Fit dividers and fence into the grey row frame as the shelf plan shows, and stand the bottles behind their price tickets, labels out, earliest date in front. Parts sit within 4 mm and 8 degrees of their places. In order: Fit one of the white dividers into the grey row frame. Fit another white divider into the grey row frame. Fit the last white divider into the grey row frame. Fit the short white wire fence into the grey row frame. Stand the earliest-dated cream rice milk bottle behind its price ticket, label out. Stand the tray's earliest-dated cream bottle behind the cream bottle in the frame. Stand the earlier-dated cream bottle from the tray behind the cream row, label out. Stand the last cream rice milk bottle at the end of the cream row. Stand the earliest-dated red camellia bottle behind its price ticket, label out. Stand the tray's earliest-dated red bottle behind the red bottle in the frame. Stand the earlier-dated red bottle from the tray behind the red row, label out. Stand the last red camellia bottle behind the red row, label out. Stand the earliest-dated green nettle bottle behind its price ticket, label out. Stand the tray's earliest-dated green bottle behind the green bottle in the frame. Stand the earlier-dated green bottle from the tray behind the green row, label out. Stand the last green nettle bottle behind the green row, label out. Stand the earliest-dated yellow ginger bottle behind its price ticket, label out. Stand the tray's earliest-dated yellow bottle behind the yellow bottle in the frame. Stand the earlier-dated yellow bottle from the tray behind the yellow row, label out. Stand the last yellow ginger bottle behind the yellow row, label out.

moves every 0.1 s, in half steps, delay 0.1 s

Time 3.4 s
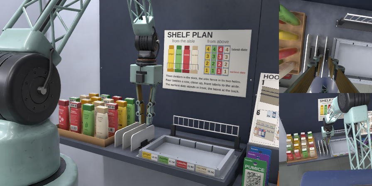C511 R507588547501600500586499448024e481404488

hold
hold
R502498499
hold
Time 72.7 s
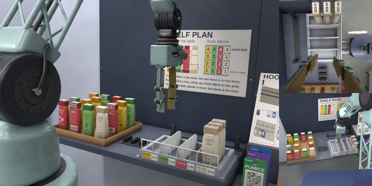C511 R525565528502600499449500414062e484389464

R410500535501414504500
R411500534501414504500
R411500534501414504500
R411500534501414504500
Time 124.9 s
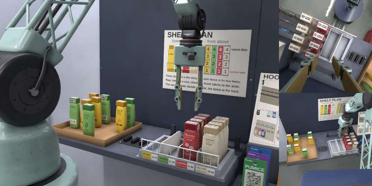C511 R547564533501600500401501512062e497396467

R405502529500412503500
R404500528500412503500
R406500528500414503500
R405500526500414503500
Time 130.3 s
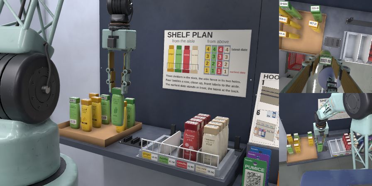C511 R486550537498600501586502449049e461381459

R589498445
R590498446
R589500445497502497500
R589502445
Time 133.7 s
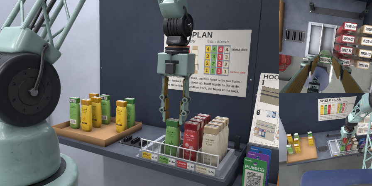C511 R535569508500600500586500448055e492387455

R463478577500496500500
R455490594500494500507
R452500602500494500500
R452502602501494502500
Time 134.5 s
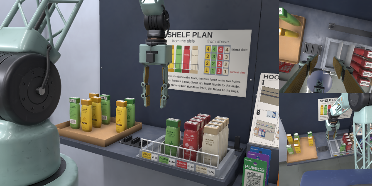C511 R515564550501600498589499455062e479395477

R452502602504494502500
R451502600504494502500
R452500602504494502500
R452502602504494502500
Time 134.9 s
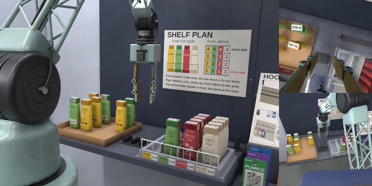C511 R504564572500600498591499459062e474403489

R452502599
R453502601506496501500
R457502595
R461502584
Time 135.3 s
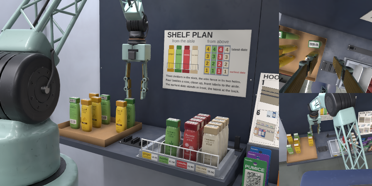C511 R494564594500600498592499462062e468413501

R471502560
R484502537
R496500517
R499500506
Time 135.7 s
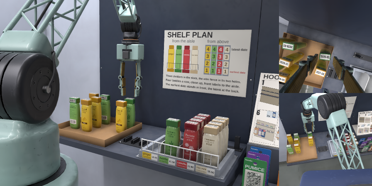C511 R489565603500600499592499462062e466417506

hold
hold
R502516499
R500532497500498500500
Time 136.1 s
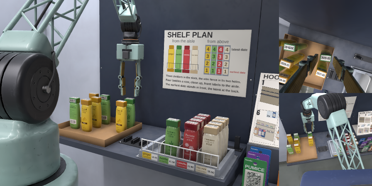C511 R489566603500600500592500462062e466417506

R500540500
R500536500500500500497
R500524500
R500512500
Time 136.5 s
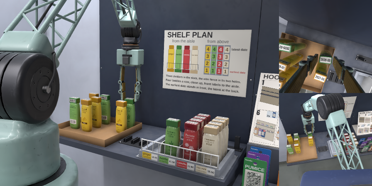C511 R489573603500600500593500462059e467421509

hold
R500500500500500500486
hold
hold
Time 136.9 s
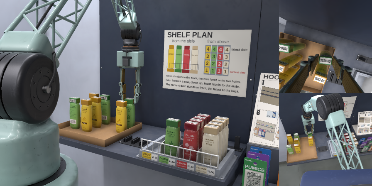C511 R489574603500600500593500462050e467421509

hold
R499500498500500500493
R500500500500500500504
hold
hold
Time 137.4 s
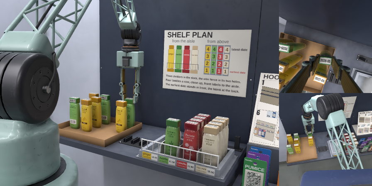C511 R489573603500600500593500462049e467421509

hold
hold
R500486500
R500466500
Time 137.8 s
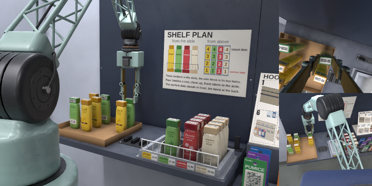C511 R489573603500600500593500462049e467420509

R499434498
R503412497
R518408488
R537424475500502500500
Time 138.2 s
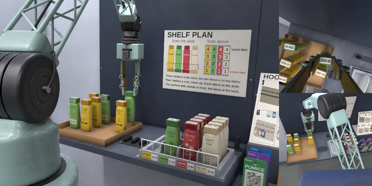C511 R491556602500600500593500462049e466413502

R558452457500504500500
R574476439498504501500
R577494426498506501500
R572498420498508501500
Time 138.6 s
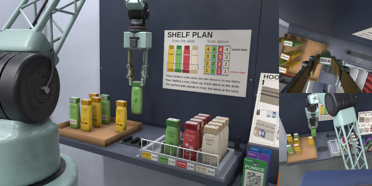C511 R505550589499600501591501459049e473405492

R567498414499506498500
R565498413497506497500
R561498411496506498500
R557498409496506498500
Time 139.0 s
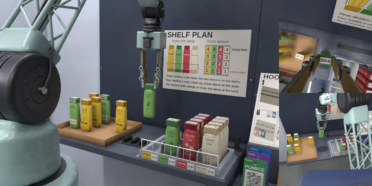C511 R519550570499600502589501455049e480398480

R553500407496506498500
R549498405496506498500
R546498402496506498500
R545498401494506499500
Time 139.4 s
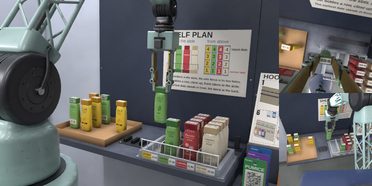C511 R530550550500600502587501451049e484392468

R542498400
R541500402497502500500
R537500407497502500500
R532498416
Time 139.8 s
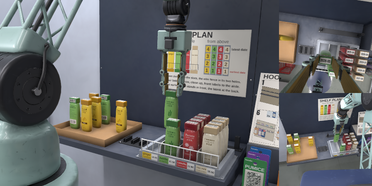C511 R539550528499600502586502449049e488386456

R521498441
R512498464
R504500486
hold
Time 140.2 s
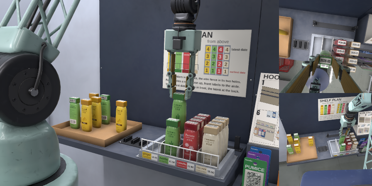C511 R543550519500600501586501448049e489384451

hold
hold
hold
R499518498
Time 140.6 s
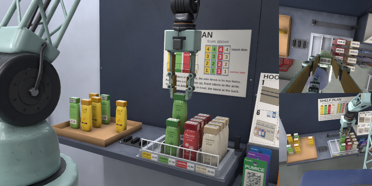C511 R543550519500600500586500448049e489385452

R498540494
R495566491
R493578488
R495574491
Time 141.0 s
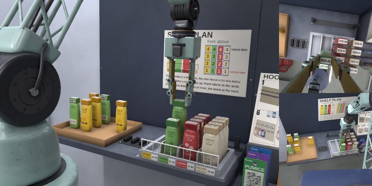C511 R542564518500600500586500448049e494389457

R496558495
R497538497
R499524498500500500510
R499508498500500500506
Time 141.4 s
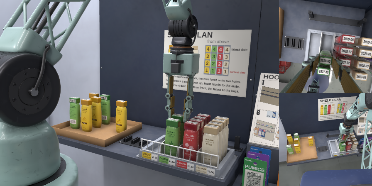C511 R541573517500600500586500448049e498394462

R500502500
R500500500
hold
hold
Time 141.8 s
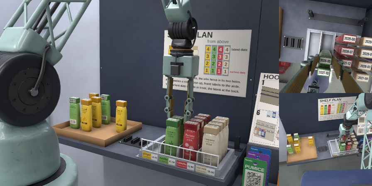C511 R541574517500600500586500448055e498394462

R500482500
R497464503
R479456522500494500500
R463464546500482500500
